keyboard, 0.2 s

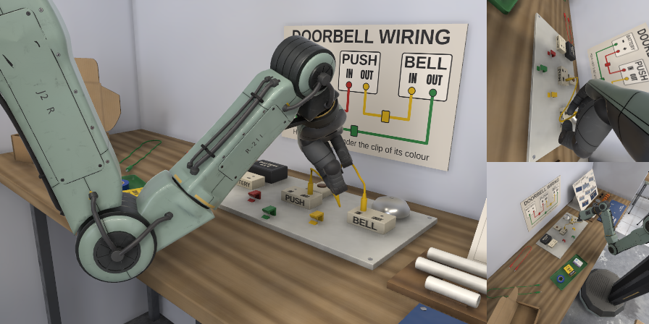R 165 270 721, 45 89 -6, -1 7 100, 5, tips 22 39 129, 24 73 131, 8 53 89, -13 48 80. Camera 377, 0 29 96, 100 0 0

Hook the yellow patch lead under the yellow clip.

> d2 s1 k3 e2 l7
